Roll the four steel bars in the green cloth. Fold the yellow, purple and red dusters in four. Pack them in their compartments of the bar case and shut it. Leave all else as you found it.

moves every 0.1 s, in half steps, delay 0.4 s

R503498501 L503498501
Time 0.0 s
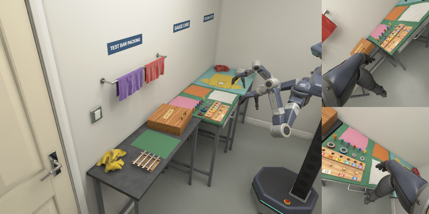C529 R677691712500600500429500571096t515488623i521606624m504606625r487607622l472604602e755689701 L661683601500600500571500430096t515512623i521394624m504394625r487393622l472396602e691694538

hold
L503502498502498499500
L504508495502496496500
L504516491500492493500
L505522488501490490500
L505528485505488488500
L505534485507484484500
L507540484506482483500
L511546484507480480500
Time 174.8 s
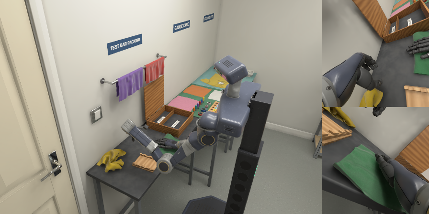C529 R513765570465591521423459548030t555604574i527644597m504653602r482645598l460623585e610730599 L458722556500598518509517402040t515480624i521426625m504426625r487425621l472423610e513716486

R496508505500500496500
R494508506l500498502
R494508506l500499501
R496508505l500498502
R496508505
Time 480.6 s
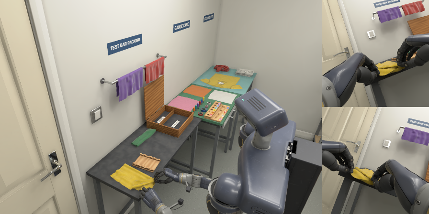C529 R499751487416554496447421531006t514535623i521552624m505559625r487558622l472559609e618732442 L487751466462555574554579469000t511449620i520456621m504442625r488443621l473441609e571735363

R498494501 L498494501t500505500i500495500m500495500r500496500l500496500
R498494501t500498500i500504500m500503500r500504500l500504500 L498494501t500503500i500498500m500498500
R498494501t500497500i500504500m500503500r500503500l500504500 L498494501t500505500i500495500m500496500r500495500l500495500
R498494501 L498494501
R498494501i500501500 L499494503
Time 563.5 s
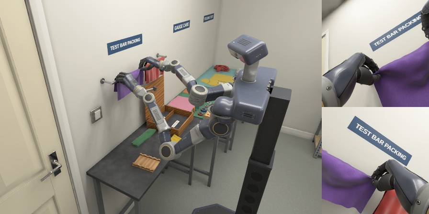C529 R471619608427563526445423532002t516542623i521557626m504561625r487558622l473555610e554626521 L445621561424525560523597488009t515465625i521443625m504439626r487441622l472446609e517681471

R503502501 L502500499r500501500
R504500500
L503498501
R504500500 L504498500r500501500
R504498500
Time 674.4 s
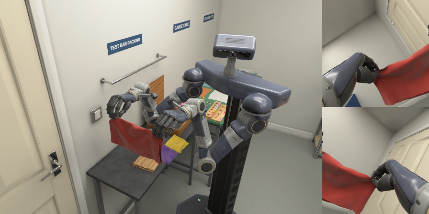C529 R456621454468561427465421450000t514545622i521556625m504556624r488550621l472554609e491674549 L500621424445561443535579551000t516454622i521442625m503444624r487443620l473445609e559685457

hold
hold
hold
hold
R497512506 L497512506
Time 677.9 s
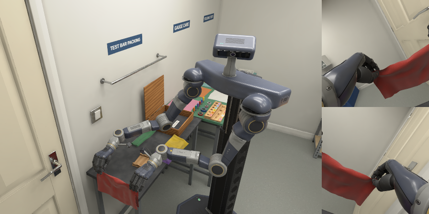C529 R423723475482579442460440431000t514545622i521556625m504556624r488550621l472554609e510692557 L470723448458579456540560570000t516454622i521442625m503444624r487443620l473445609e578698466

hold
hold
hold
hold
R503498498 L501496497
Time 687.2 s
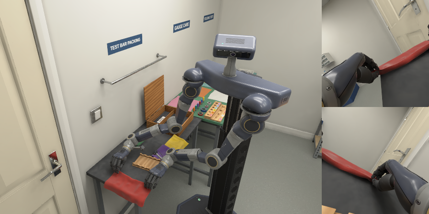C529 R440749505480576438462436434000t514545622i521556625m504556624r488550621l472554609e529701562 L487749478456576453539564567000t516454622i521442625m503444624r487443620l473445609e578697477

R517502525497500502500 L517500525
R514500520 L514500520
R511500515 L513500513
R509500507 L507500508
hold
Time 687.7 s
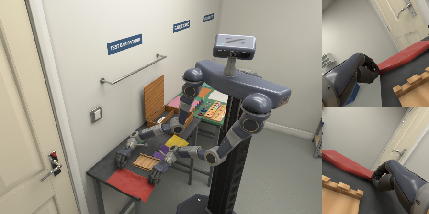C529 R445749513479574437462434435000t514545622i521556625m504556624r488550621l472554609e533702562 L491749486456575451538565566000t516454622i521442625m503444624r487443620l473445609e578696481

hold
hold
hold
hold
R502498499498500501500
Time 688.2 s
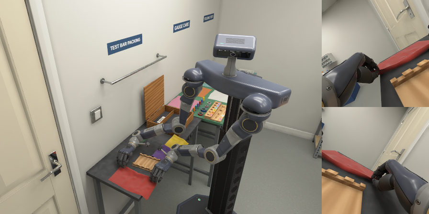C529 R447750516479574436462433436000t514545622i521556625m504556624r488550621l472554609e534702562 L493750489456575451538565566000t516454622i521442625m503444624r487443620l473445609e578696483

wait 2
R503498501
hold
Rt503513495 Lm501503499
Rt503509497i499493497m500497499r499502500l500501500 Lt501491496i499509497m501502499r500500501l500499500
Rt502498500i500499499m500501500r499506501l500505500 Lt500502500i499504499m500499500r500498501l500495501
R501496497t501490502i500504500m500504501r499509501l500507500 L502496496t499512502i500499500m500497501r500496501l499493501
R500494496t501489502r500508501l500507500 Lt499512502r500497500l500494500
R500492496t501487502i500508501m500506501r500508500l500508500 L500494496t500515502i500494500m500494501r500495500l500493500
R501494495t500494501i500504500m500503500r500504500l500504500 L500494496t500506501i500497500m500497500r500498500l500497500
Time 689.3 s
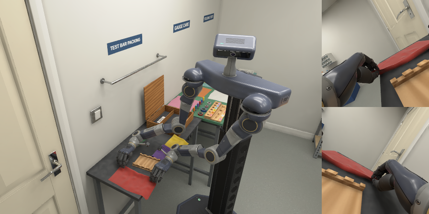C529 R446750516479573435463433436000t514545622i521556625m504556624r488550621l472554609e534702562 L493750489456575451538565566000t516454622i521442625m504443625r487443621l473445609e578696483

R501494495t500493500i500506500m500506500r500507500l500506500 L500494496t500507500i500494500m500494500r500494500l500494500
R500494496r500505500 L500496496t500506500
R500494496 L499496494i500496500
R500494496 L500496493t500503500
L502496496
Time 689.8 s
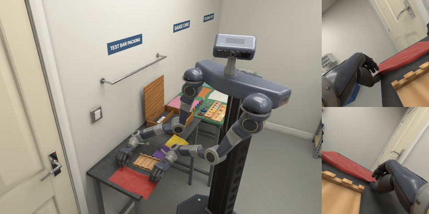C529 R446749515479573435463433436016t515532624i521563625m504562625r487562621l472565609e534702562 L493749488455575451538565566015t515468624i521438625m504438626r487438621l472435609e578696482

hold
R504498502 L505498504t500499500
R507498508 L507498508t500499500
R510496513 L509498511
R513496513 L511496515
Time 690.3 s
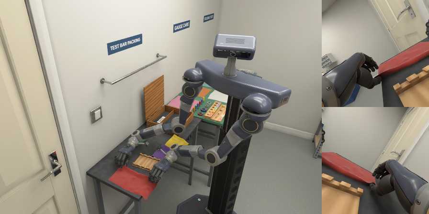C529 R445748514479573435463433436024t515527624i521566625m504566625r487567621l472568609e534702562 L492748487456575451538565566025t515474624i521434625m504434626r487433621l473431609e579696481

R512494516 L512494516
R512492516l500501500 L514492515m500499500
R509484511502500499500 L514484508500502500500
R505474504503502498500t500499500i500501500m500501500r500501500l500501500 L516474500501504502500t500501500i500499500r500499500l500499500
R504464500502502496500e515502503 L520464491503506501500
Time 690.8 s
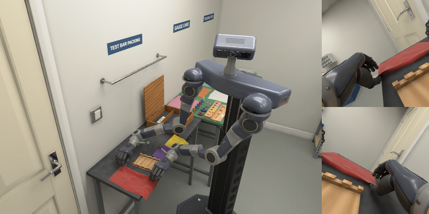C529 R447747516479573435463433436024t515527624i521566625m504566625r487567621l472568609e535702562 L494747489456575451538565566024t515473624i521434625m504434626r487433621l473431609e579696482

R504456500504502495500i500501500m500501500l500501500 L522456487504510500500i500499500m500499500r500499500l500499500
R504450500505502492500 L524448481506514499500l500499500
R504444495505502492500t500499500i500501500m500501500r500501500l500501500 L524446477508518498500t500501500i500499500r500499500l500499500
R506442490507502491500 L520446472511520498500
R508444486506500490500i500501500l500501500 L518446468511518498500t500501500m500499500r500499500l500499500
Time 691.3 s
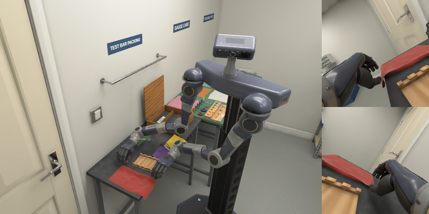C529 R448742519479575437461434435026t515526624i521567625m504567625r487568621l472569609e539703562 L497742491454576453540564565026t515474624i521433625m504433626r487433621l473431609e584699478

R510444482506500490500 L515448463511518498500
R511444480507500491500t500499500i500501500m500501500r500501500l500501500 L510452462511520498500t500501500i500499500r500499500l500499500
R512448477505502492500 L506456459509518499500
R510454478505502492500 L504462460508516498500
R509464481503500494500 L503472466506512499500
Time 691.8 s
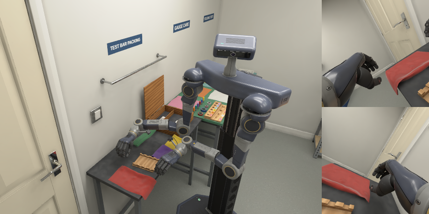C529 R449728517485579441455441433028t515525624i521568625m504568625r487569622l472570609e542704561 L503728485450580468552558563028t515475624i521432625m504432626r487431621l473429609e601704466

R507472484502500496500 L503480473504508500500
R506484490 L501488486503504501500
hold
hold
L503500501500500500500
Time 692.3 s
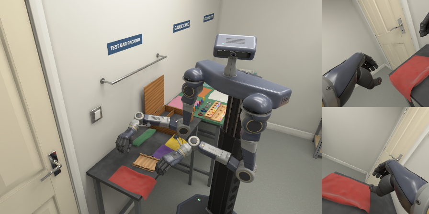C529 R452716512490583445450449430029t514525624i521569625m504569625r487570622l472571609e542704561 L504718475448584483563551559029t515475624i521431625m504431626r487430621l473429609e615704462

hold
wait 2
R497506499502506496500l501501500 L502506503499504498500m500499500l500499500
R492516495503512494500t501499500i500501500m500501500r500501500 L501516506501510497500t500501500i500499500r500499500
R489526493504516491500l500501500 L498524508501514495500
R487530494506522490500t500499500i500501500l500501500 L497530511500516493500m500499500r500499500l500499500
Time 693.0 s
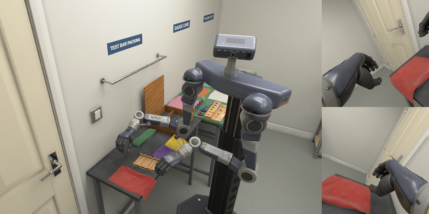C529 R452714511491584446450449430029t514525624i521569625m504569625r487570622l472571609e542704560 L504716474448584485564550558029t515475624i521431625m504431626r487430621l473429609e617704462

R485534495507526489500 L498532513502518492500t500501500
R484538496507530489500t500499500i500501500m500501500r500501500l500501500 L499534514503520494500t500501500i500499500m500499500r500499500
R484540496507532491500 L499534514504522495500
R485538497506532494500t500498500i500501500m500501500l500501500 L501534513504524495500t500501500m500499500r500499500l500499500
R487538498508532498500 L503532512505524497500
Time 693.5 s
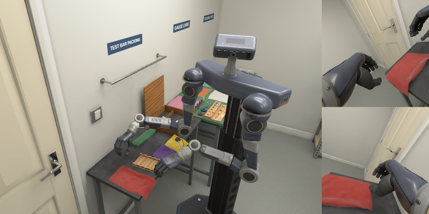C529 R449720510490586451436456437031t515524624i521570625m504570625r487571622l473572609e543704559 L503722476451587491573546551031t515476624i521430625m504430626r487429621l473427609e618704462

R487536498507534500500i500501500m500501500r500501500l500501500 L503528512506522499500t500502500i500499500m500499500r500499500l500499500
R492530498505534504500 L502526508506522503500
R494524497503532510500t500499500i500501500m501501500r500501500l500501500 L502522503509520507500i500499500m500499500r500499500l499499500
R498516492502528515500 L503516498508518509500
R504506486501524521500i500501500m500501500r500501500l500502500 L502510492508516514500t501501500i500499500m500499500r500499500l500498500
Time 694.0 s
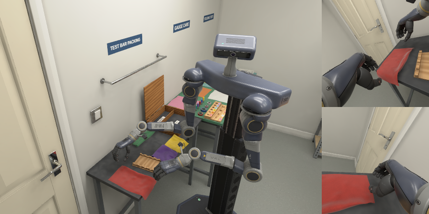C529 R444732509483590460417465457034t515522624i521571625m504571626r487572622l473574609e548704556 L502732480455589505584541535033t514477624i521429625m504429626r487428621l473426609e622703462

R512496477496518525500l500501500 L502504483506514518500l500499500
R518488468492512530500t500499501i500501500m500501500r500501500l500501500 L503498477505510520500t500501500i500499500m500499500r500499500l500499500
R520486472494504525500 L503496477505504516500t500501500
R519488477495498515500t500499500 L502494483502500511500
R516488484495496512500 L501494486501500509500
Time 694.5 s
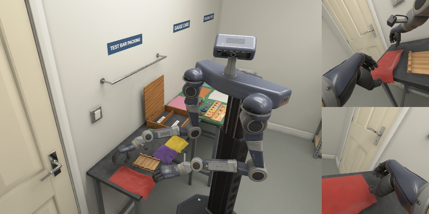C529 R442736507462587468414454479036t515521624i521573625m504572626r487573622l472575609e557704553 L502736481449584519585546523036t515479624i521428625m504427626r487427621l473425609e627702462

R514490485494496510500 L501494486501500509500
R515490482494498510500 L503494485501500509500
R518492483496498509500i500501500m500501500r500501500l500501500 L503494485501500509500t500501500i500499500m500499499r500499500l500499500
R519494484495496508500 L504496486500498507500
R515492486495494508500e490498538 L505496488500498507500m500499500
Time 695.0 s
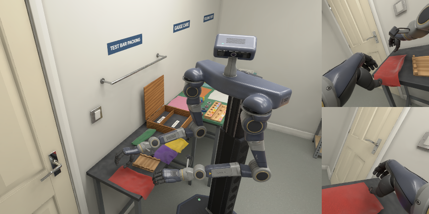C529 R446732500447577464423439484038t515520624i521573625m504573626r487574622l472576609e564703553 L502735475440577523580556522038t515480624i521427625m504427626r487426621l473424609e630701461

R515490486497494506500e489498537 L503494489500498507500
R516490484497494506500e493498527 L503494489
R516492484495494508500e497500518 L503496489500498504500
R516492484495494508500 L503496489500498507500
R525490479495490508500t500499500l500501500 L503492482499496510500
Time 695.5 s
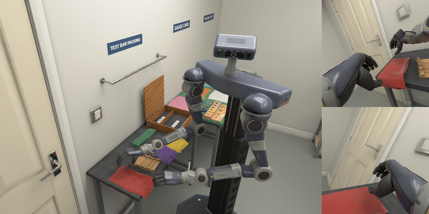C529 R450730496442571459428432484039t515520624i521574625m504574626r487575622l472576609e565703559 L502734471434572522575562523040t515480624i521426625m504426625r487425621l473423609e632701461

R544486465491484512500 L506486466498494513500
R562482452488476514500i500501500m500501500r500501500 L509482453497492518500t500501500i500499500m500499500r500499500l500499500
R572484449488472514500 L512480446496490521500
R576484451488470512500t500499500m500501500l500501500 L514482445495486519500r500499500l500499500
R578488454489470509500 L515482443494484517500t500501500l500499500
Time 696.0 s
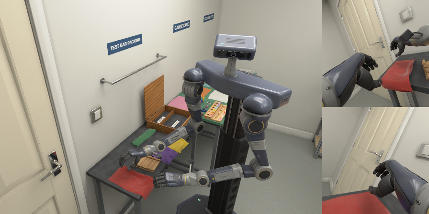C529 R457727489441563450436425481040t515519624i521574625m504574626r487575622l472577609e563702567 L503731465428566519569568525040t515481624i521426625m504425625r487425621l473423609e633700463

R576492460488470507500t500498500i500501500m500501500r500501500l500501500 L516480444494486517500t500501500i500499500m500499500r500499500l500499500
R573496466490472503500 L516482449493486516500
R564496474492474502500 L517484458495488512500
R552496481494480501500 L514488469496490509500
R537498488497486502500 L508492479497492506500
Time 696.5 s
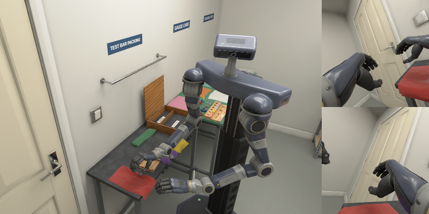C529 R475723476450552431449418475042t514519624i521575625m504575626r487576622l472578609e561700575 L505726451417554508554579528042t515482624i521425625m504425625r487424621l473422609e634700467

R519498493498492501500 L504496491
L502498499
hold
hold
hold
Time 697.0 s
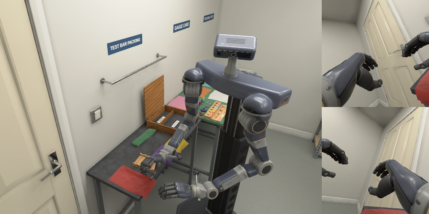C529 R489723470463547420456415471044t514517624i521576625m504576626r487576622l472578609e557699581 L508723441412547498544585529043t515482624i521424625m504424626r487424621l473422609e635700470

hold
R501500502
L500500504
R501500502
hold
L502498499
hold
B500502497
B500508490
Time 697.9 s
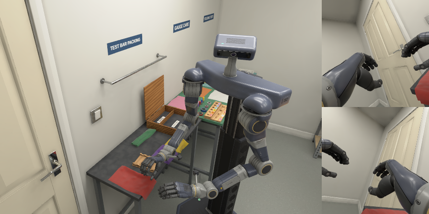C529 R489723470464547420456415471044t514517624i521576625m504576626r487576622l472578609e557698581 L508723442412547498544585529043t515482624i521424625m504424626r487424621l473422609e635700470

R503498501 B500515481
B500523472
B500530463
B501536454
B502541447
B502547441
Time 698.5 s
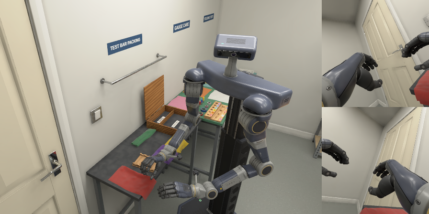C529 R489723471461547421455415472044t514517624i521576625m504576626r487576622l472578609e561698580 L507723442412547500545585528043t515482624i521424625m504424626r487424621l473422609e635700466

B502552435
B502555429
B503558425
B503561422
B504563420
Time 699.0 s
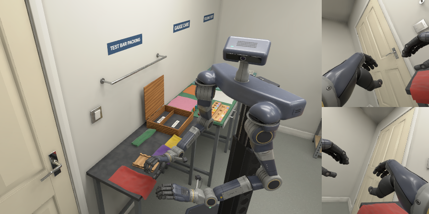C529 R493723473448547429450415481044t514517624i521576625m504576626r487576622l472578609e582698567 L505723441413547516550585519043t515482624i521424625m504424626r487424621l473422609e635700442

B504564419
B504564419
B503563420
B503561423
B503558426
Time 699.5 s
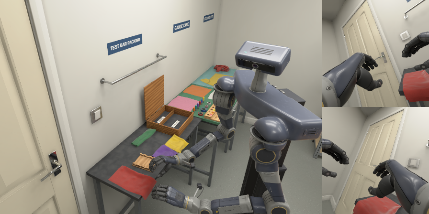C529 R498723476430547447447415496044t514517624i521576625m504576626r487576622l472578609e610698541 L501723441421547540553585505043t515482624i521424625m504424626r487424621l473422609e626700405

B503555430
B502551435
B502546441
B502541448
B501535456
